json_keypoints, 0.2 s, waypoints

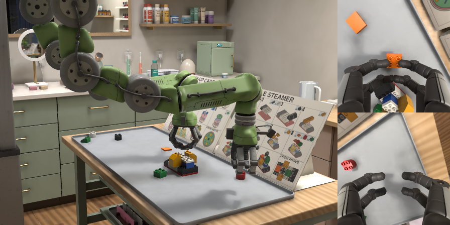R 539 -330 898, 0 0 -100, -46 -89 0, 31, tips 18 -24 131, 18 24 131, -18 24 130, -18 -24 131. L 567 54 862, 0 0 -100, 78 -63 0, 16, tips 18 16 132, 18 -16 131, -18 -6 130, -18 6 130. Base. Camera -249 -1289 1348, 48 85 -21, 87 -49 0
{"right": {"points": [539.3, -330.2, 1018.0, 550.7, -306.9, 898.1, 527.0, -352.6, 898.0], "thumb": [18.2, -23.8, 130.8], "index": [18.4, 23.6, 130.6], "middle": [-18.4, 23.9, 130.5], "ring": [-18.4, -24.0, 131.0]}, "left": {"points": [567.1, 54.1, 982.4, 581.2, 42.3, 862.5, 553.0, 64.9, 862.4], "thumb": [18.5, 16.1, 131.5], "index": [18.4, -16.0, 131.1], "middle": [-18.4, -5.6, 130.4], "ring": [-18.4, 5.7, 130.4]}, "base": [0.0, 0.0, 0.000]}

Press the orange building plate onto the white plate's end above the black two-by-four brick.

{"right": {"points": [539.3, -330.6, 1018.2, 550.7, -307.4, 898.2, 527.1, -352.8, 898.1], "thumb": [18.2, -24.4, 131.1], "index": [18.4, 24.3, 131.0], "middle": [-18.4, 24.3, 130.9], "ring": [-18.4, -24.3, 131.3]}, "left": {"points": [547.9, 10.9, 1021.6, 557.4, 5.3, 901.7, 538.4, 15.5, 901.6], "thumb": [18.5, 5.5, 125.3], "index": [18.4, -0.8, 122.9], "middle": [-18.4, 6.7, 121.8], "ring": [-18.4, -6.7, 121.9]}, "base": [0.1, 0.5, 0.000]}
